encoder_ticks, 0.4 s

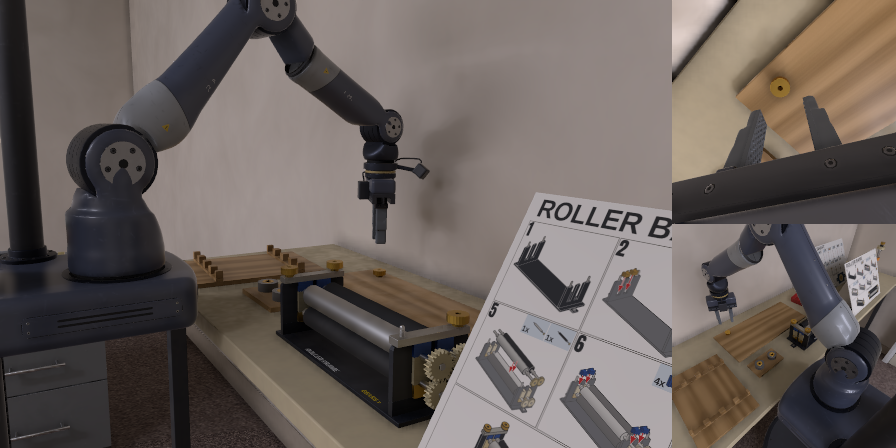R joints -6 51 71 0 59 32, 588 56 99, -1 -1 -100, -43 -90 1, 40. Torso joints 496. Base. Camera -94 -979 337, 48 86 -17, 87 -49 0
1979,2625,2856,2045,2717,2408,40,496,0,0,2048

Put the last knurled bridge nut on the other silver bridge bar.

1973,2664,2857,2044,2675,2374,40,496,0,0,2048
